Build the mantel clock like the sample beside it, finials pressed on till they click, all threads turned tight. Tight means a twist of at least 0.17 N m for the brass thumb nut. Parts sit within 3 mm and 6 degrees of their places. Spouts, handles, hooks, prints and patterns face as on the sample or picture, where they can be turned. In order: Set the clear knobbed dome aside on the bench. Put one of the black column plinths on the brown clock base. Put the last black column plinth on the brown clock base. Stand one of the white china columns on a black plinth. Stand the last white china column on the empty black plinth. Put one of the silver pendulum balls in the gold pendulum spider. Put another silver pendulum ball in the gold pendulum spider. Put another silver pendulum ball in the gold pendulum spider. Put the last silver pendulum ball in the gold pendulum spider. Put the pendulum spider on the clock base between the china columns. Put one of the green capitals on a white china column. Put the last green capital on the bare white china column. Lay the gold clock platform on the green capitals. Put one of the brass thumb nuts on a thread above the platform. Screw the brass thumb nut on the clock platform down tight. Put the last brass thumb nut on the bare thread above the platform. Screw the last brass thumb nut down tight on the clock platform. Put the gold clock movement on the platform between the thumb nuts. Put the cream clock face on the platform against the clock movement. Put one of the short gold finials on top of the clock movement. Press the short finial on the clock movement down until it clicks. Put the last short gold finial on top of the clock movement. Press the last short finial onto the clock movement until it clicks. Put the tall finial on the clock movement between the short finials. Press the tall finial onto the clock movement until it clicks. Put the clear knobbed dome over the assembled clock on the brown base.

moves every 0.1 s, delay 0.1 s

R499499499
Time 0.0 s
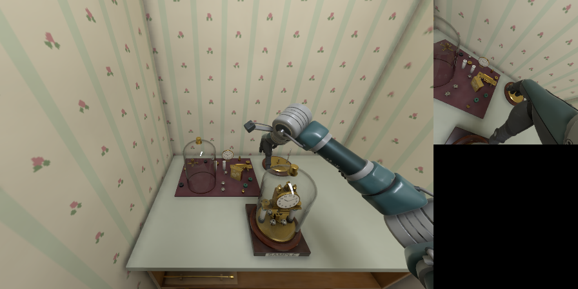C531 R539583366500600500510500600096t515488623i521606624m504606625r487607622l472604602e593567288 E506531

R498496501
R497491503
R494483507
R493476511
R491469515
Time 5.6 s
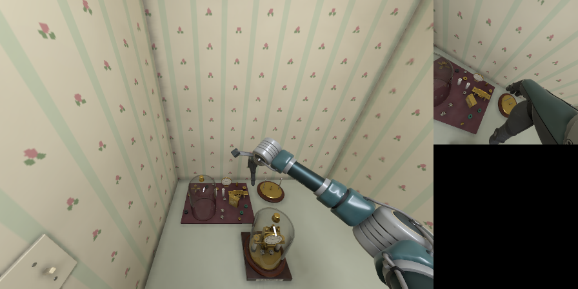C531 R532615378500600500510500600096t515488623i521606624m504606625r487607622l472604602e585582291 E506531

hold
Re500495500
hold
Re499498500
hold
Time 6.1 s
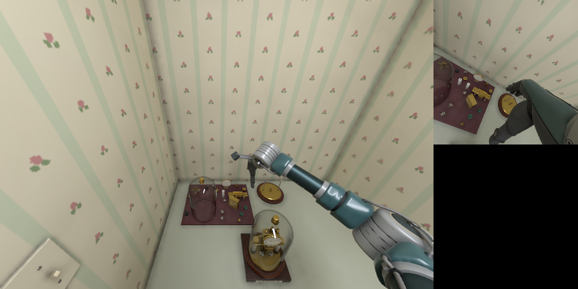C531 R532618378500600500510500600096t515488623i521606624m504606625r487607622l472604602e585582291 E506531

hold
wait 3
R499498498
R500498498 B500500501
R502499498500501500500 B500500503
R502499498 B500499504
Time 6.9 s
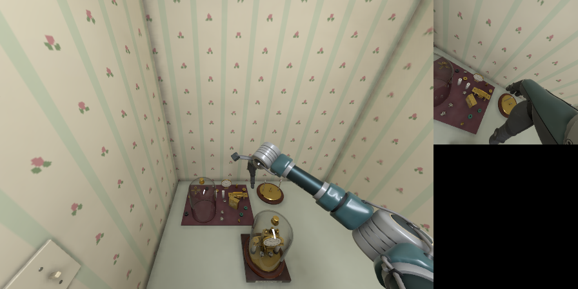C531 R533618378500600500510500600096t515488623i521606624m504606625r487607622l472604602e585583290 E506531

R503500497 B500499505
R504499497500501500500 B501499505
R505499496 B501499506
R505499496500502500500 B501499507
R506500496 B500499509
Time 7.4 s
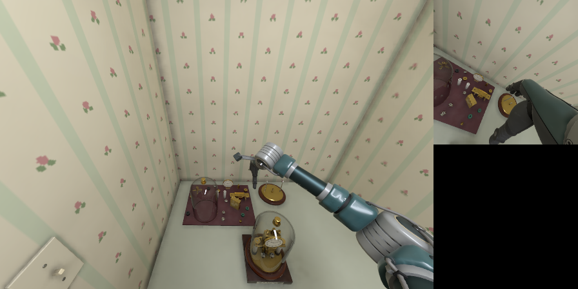C531 R535618378500600500511500599096t515488623i521606624m504606625r487607622l472604602e587582289 E506531

R508499495500502499500 B500499509
R508499495500502499500 B501498510
R509499494500503500500 B501498511
R510500494 B501498512
R511499494500502500500 B501498513
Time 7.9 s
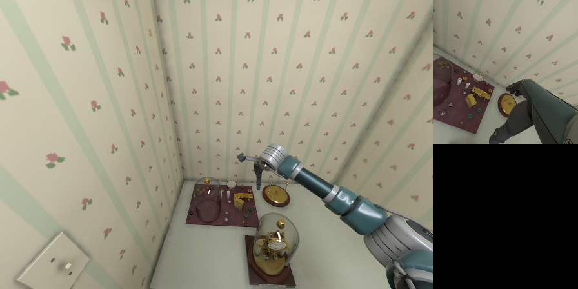C531 R540618376500600500515500599096t515488623i521606624m504606625r487607622l472604602e590582287 E506531

R511499493500503500500 B501498513
R512499493500503500500 B501498515
R513499492500503500500 B501498515
R513499491500503500500 B501497516
R515500491500504499500 B501497517
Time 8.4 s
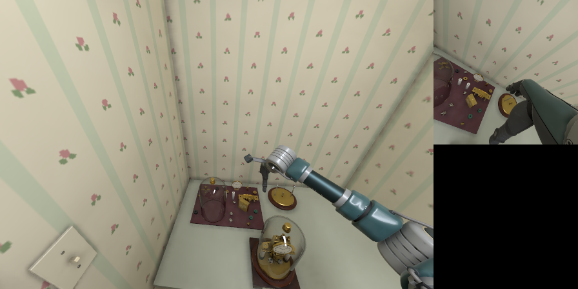C531 R546618373500600500520500598096t515488623i521606624m504606625r487607622l472604602e594582283 E506531

R515499491500504499500 B501497518
R515499490500504500500 B501497519
R515499490500504500500 B502497519
R516499489500504500500 B502497520
R517499489500504500500 B502497520
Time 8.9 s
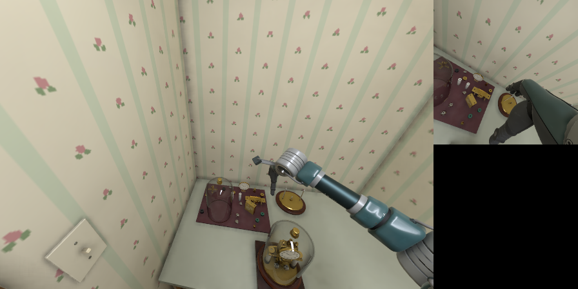C531 R554619368500600500526500596096t515488623i521606624m504606625r487607622l472604602e599581277 E506531

R517500488500504500500 B501496521
R518499486500504500500 B501496522
R518499485500504500500 B501496522
R518499486500505500500 B502497523
R518499486500505500500 B502497523
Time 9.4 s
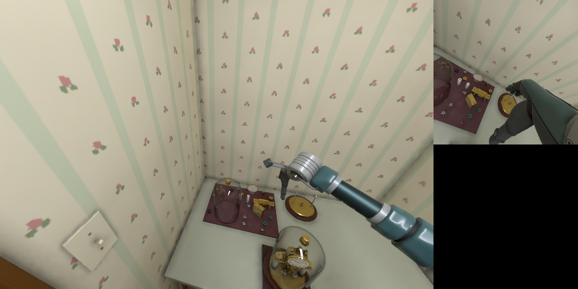C531 R564619363500600500533500594096t515488623i521606624m504606625r487607622l472604602e604580270 E506531

R518499485500505499500 B502496524
R518499484500505499500 B502496524
R519499483500505500500 B502496525
R519499483499505500500 B502496525
R518499482499505500500 B502496525
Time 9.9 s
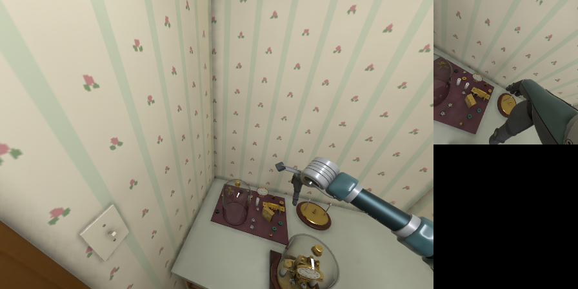C531 R574618355500600501542499591096t515488623i521606624m504606625r487607622l472604602e609578261 E506531

R518500482500505500500 B502496526
R518500481500505500500 B502496526
R517499480500505500500 B501496527
R518499480500505500500 B502496526
R518499480500505500500 B502496527
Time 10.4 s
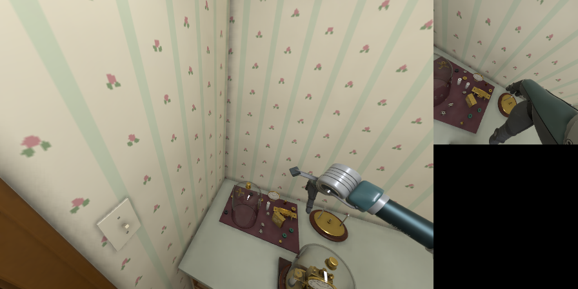C531 R584619347500600500550500587096t515488623i521606624m504606625r487607622l472604602e613575251 E506531

R518499479500506500500 B502495527
R517499479500506500500 B502495527
R517499478500506500500 B502496527
R516499478500505500500 B502496527
R515499478500505499500 B502496527
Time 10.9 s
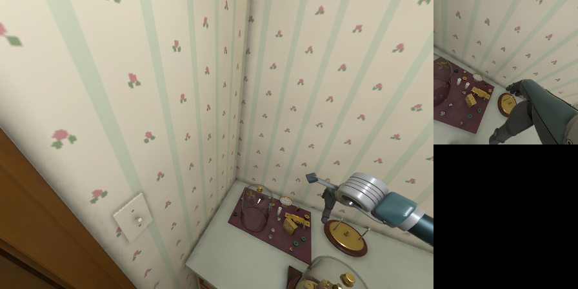C531 R594619337500600500558500581096t515488623i521606624m504606625r487607622l472604602e616570240 E506531

R515499477500505499500 B502496527
R516500477499506500500 B502496527
R515500477499506500500 B502496527
R514499477500505500500 B502495526
R514499476500505500500 B502496526
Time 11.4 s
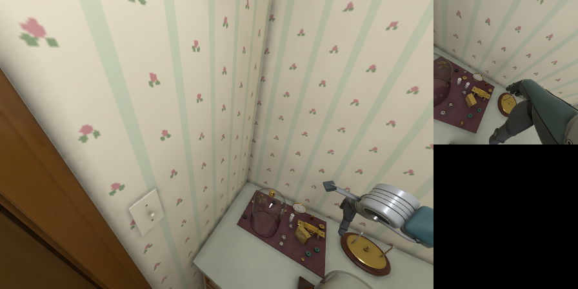C531 R603619326500600500566500575096t515488623i521606624m504606625r487607622l472604602e618564229 E506531

R513499476500505500500 B502496526
R512499476500506500500 B502496526
R511499477500505500500 B502495526
R512499477500505500500 B502496526
R512499476500505500500 B502496525
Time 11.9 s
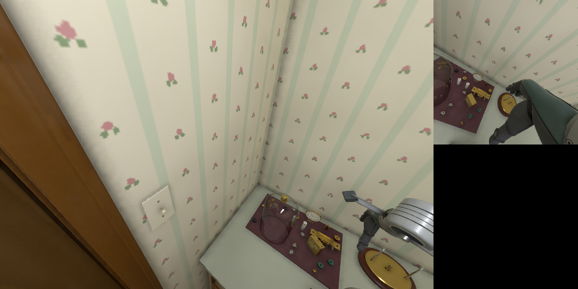C531 R610619314500600500572500569096t515488623i521606624m504606625r487607622l472604602e617556217 E506531

R510499477500505500500 B501496525
R509499477500505500500 B501496524
R508499477500505500500 B502496524
R508499477500505500500 B502497523
R508499478500505500500 B502496523
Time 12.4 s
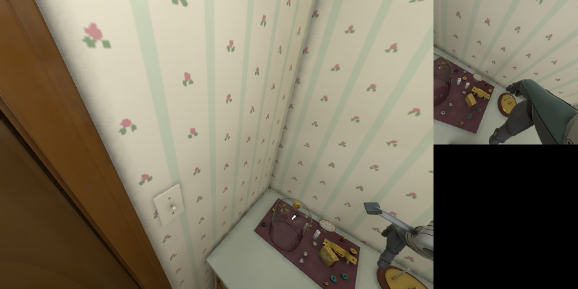C531 R616619303500600500578500563096t515488623i521606624m504606625r487607622l472604602e615548207 E506531

R507500478499505500500 B501497522
R506499478500504500500 B502496522
R507499479500504500500 B501497521
R506499480500504500500 B502497521
R505500481500504500500 B501497520
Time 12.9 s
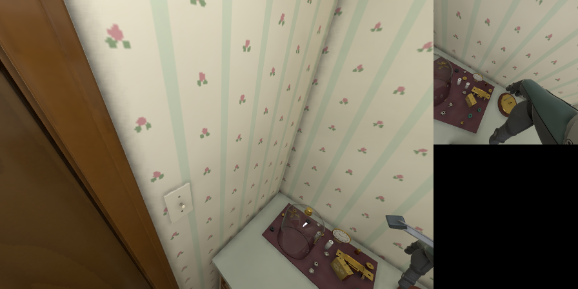C531 R620618292500600500583500556096t515488623i521606624m504606625r487607622l472604602e611541199 E506531

R504499481500504499500 B502497519
R504500482500504499500 B501497518
R504500482500504500500 B501497517
R503500484500503500500 B501497517
R503499484500503500500 B501497516
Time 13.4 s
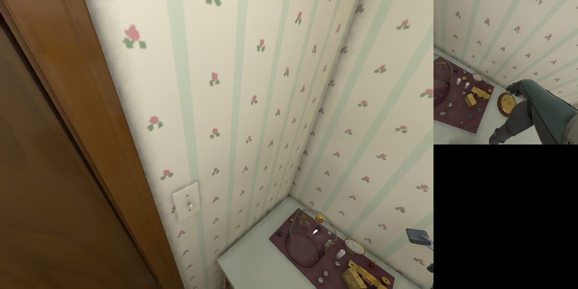C531 R623619283500600500586500550096t515488623i521606624m504606625r487607622l472604602e607536193 E506531

R503499485500503500500e492495489 B501498516
R502499486500503500500e493497489 B501498515
R502499486500503500500 B501498514
R501500487500503500500 B501498512
R501500488 B501498512
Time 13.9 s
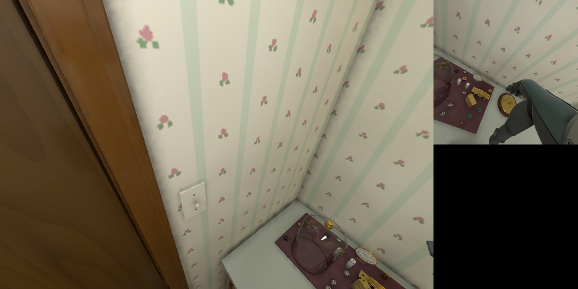C531 R625618275500600500589500546096t515488623i521606624m504606625r487607622l472604602e603534187 E506531

R501499490500502500500 B501498511
R501499490499502500500 B501498510
R501500491499502500500 B501498509
R500500492500502500500 B501499508
R500500493 B500499508
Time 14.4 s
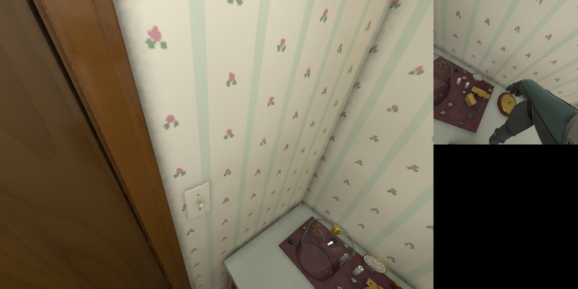C531 R627619270500600500591500542096t515488623i521606624m504606625r487607622l472604602e600531184 E506531

R500499494500501500500 B500499506
R499499495500501500500 B500499506
R500500496 B500499504
R499500497500501500500 B500500504
R499499498
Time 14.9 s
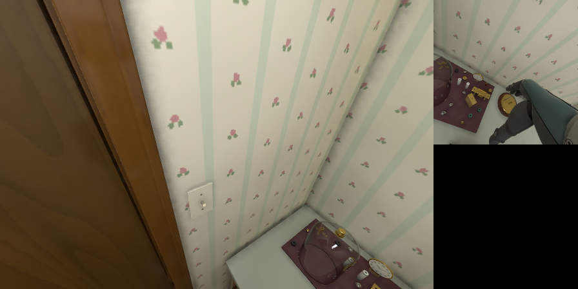C531 R627619267500600500591500541096t515488623i521606624m504606625r487607622l472604602e598530182 E506531

hold
hold
R499500500
hold
hold
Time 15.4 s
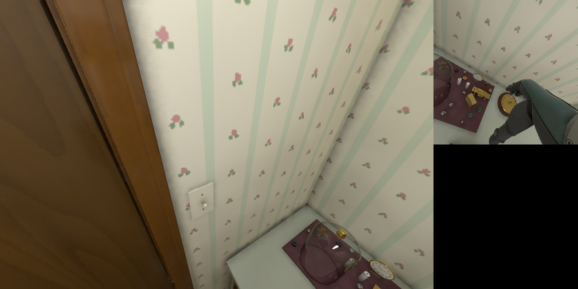C531 R627618266500600500592500540096t515488623i521606624m504606625r487607622l472604602e598530182 E506531

hold
E497501
E481504
E454510
E421518
E388525
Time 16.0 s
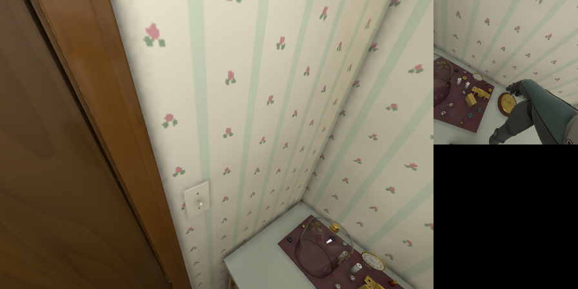C532 R625618274500600500589500545096t515488623i521606624m504606625r487607622l472604602e600529188 E502532

E362531
E345535
E338536
E342536
E356532
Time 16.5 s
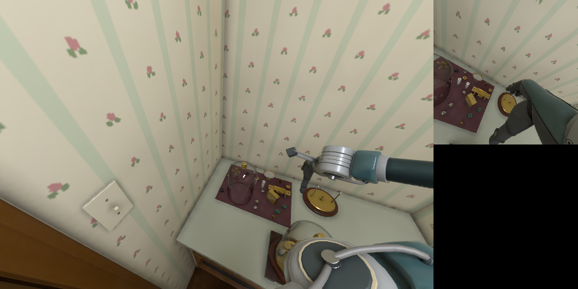C541 R568615348500600500541500591096t515488623i521606624m504606625r487607622l472604602e603526266 E464541

E380527
E412520
E448512
hold
hold
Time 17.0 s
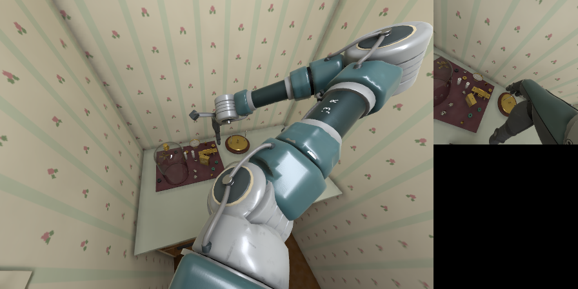C549 R489613372500600500482500598096t515488623i521606624m504606625r487607622l472604602e564524323 E429548

hold
hold
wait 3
R499500498499501501500
R497501496498502502500
R494502494496504505500
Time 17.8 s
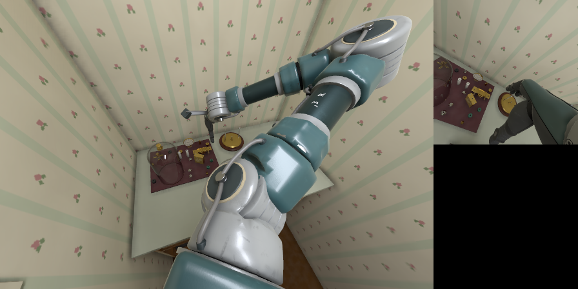C549 R484613372500600499479501598096t515488623i521606624m504606625r487607622l472604602e561524326 E427549

R491503491493505507500
R489504488490508510500e499501502
R486504485488510512500e498500502
R483504483486512514500e498502503
R479502482484515517500e499504503
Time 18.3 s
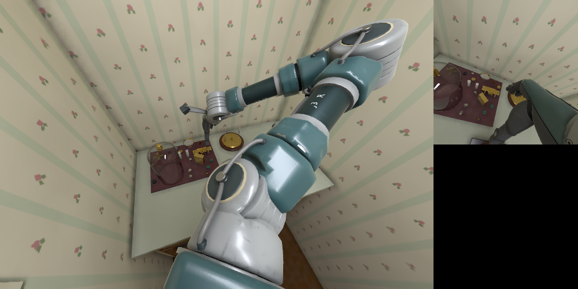C549 R479615366485598487490512599096t515488623i521606624m504606625r487607622l472604602e561525326 E427549

R476500482481518519500e499504503
R474498481478520520500e498506504
R471494482476522521500e499505504
R469490483474524522500e499505504
R468486486472527523500e499505504
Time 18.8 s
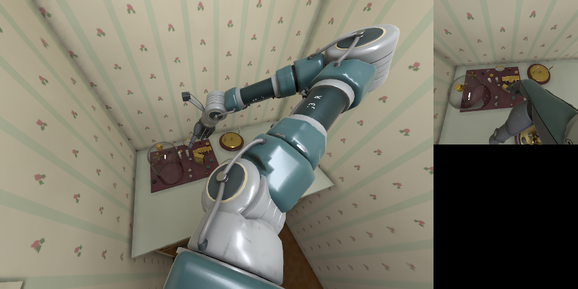C549 R466613357447578466511546588096t515488623i521606624m504606625r487607622l472604602e560527328 E427549

R468483490470530524500e499506504
R468480494467532524500e498506505
R469477499465533524500e498507505
R471475506463535523500e499508505
R475475512461536523500e498510505
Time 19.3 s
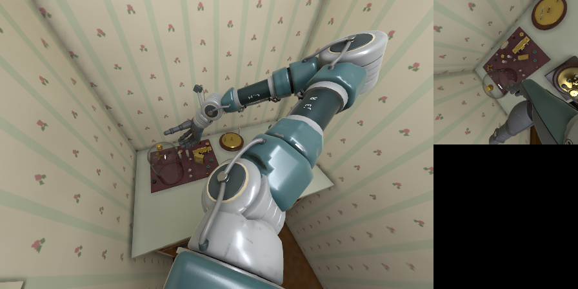C549 R448603353407529476517590540096t515488623i521606624m504606625r487607622l472604602e559529330 E427549

R479476517459537523500e499511505
R484478522458538522500e498512505
R489482526457538522500e499512505
R493486528456538522500
R498492530455538521500
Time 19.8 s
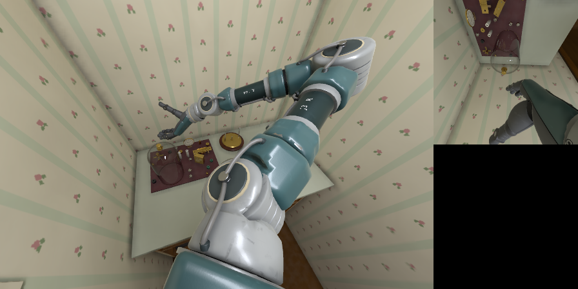C549 R439590366407493535481593467096t515488623i521606624m504606625r487607622l472604602e558532332 E427549

R503497530455538520500
R507503528455537519500
R509507525456537519500
R511512521457537518500
R513517516458536517500e499510504
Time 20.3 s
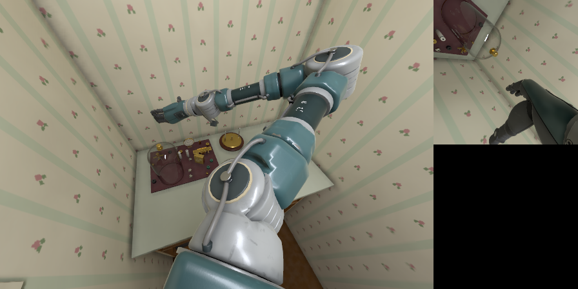C549 R442590383449519584424535446096t515488623i521606624m504606625r487607622l472604602e557536335 E427549

R514520512460534516500e498511504
R515521507462533514500e497510504
R515522502464532513500e498505503
R513521497466531511500e496505504
R511521494468530510500
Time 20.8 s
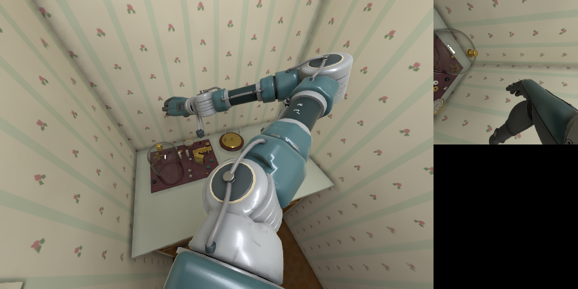C549 R451602389487569572401487495096t515488623i521606624m504606625r487607622l472604602e556540337 E427549

R510519491470527509500
R509518490473525507500
R508516489476523505500
R506514487479520504500
R505511487481518504500
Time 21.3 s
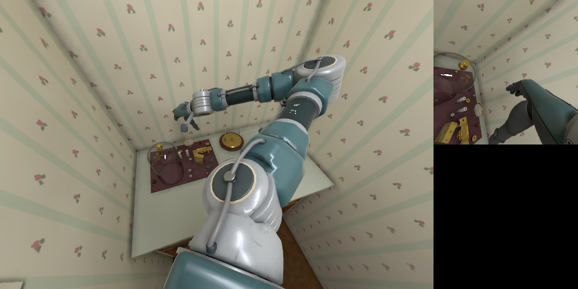C549 R456613384500595531414485548096t515488623i521606624m504606625r487607622l472604602e554541338 E427549

R504508488484515503500e500504501
R503506490487512502500
R503505491490510501500
R502504493493507500500
R501502495496504500500
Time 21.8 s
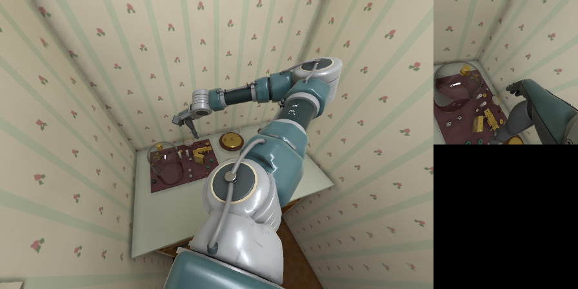C549 R458618378500600504430497571096t515488623i521606624m504606625r487607622l472604602e553542339 E427549

hold
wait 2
Rr500499500
Ri501500500m501500500r500482501l500495503
Ri502500500r501452490l503467506
Ri502500500m502500500r502438461l507440489
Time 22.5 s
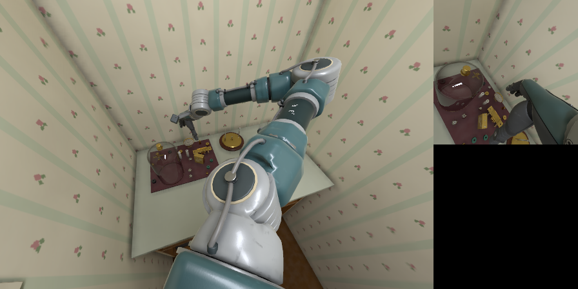C549 R459618377500600500432500574096t515488623i521606624m504606625r487602622l472603603e553542339 E427549

Rr502456449l507442460
Rr501482461l502470455
Rr501498480
Rl501502489
R499500498t500502501i501495501m500498500r500500495l501500495
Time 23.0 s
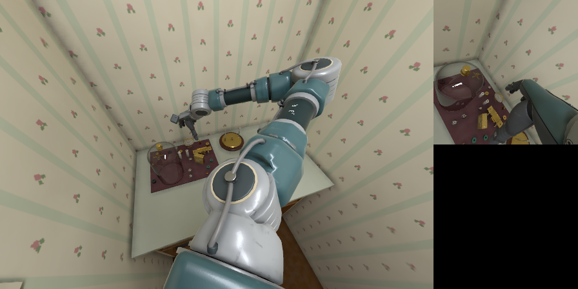C549 R459618377500600500432500574096t515488623i523606624m506606625r490540571l478539564e553542339 E427549

R494497497t500507501i501489501m500492500r500500498l501500497
R488495495500498500500t500511501i500486501m500488500
R481495492500493500500t500513501i500488500m500488500
R477498490500488500500t500512500i500489500m500488500
R475500490500484500500t500512500i500489500m500488500
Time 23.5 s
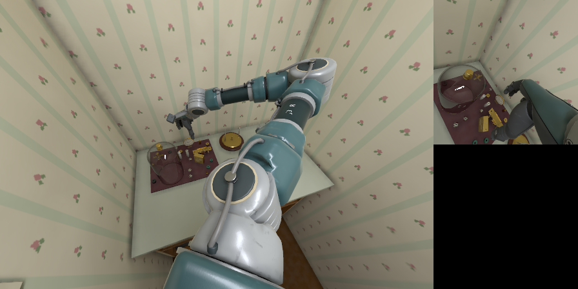C549 R454617375500600500429500571079t515499624i524591626m506595625r490540566l479539560e551543341 E427549

R475501490500481500500t500512500i500490500m500488500
R476502491500480500500t500505500i500495500m500494500
R477502491500481501500t500504500i500497500m500495500
R477503491500481501500t500503500m500497500
R478503490500480501500t500504500
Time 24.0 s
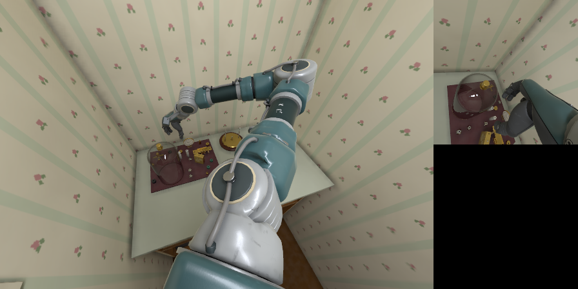C549 R442618371500600500411500545053t515512624i524579626m506581625r490540566l479539560e543546346 E427549

R477503490500480500500t500507499i500496499m500496499r500500499l500500499
R476504490500481500500t500501500i500500499m500499500r501500500l500500499
R476504490500482500500i500501500r500500501l501500500
R476504490500484501500r500500501l500500501
R479503491500489501500
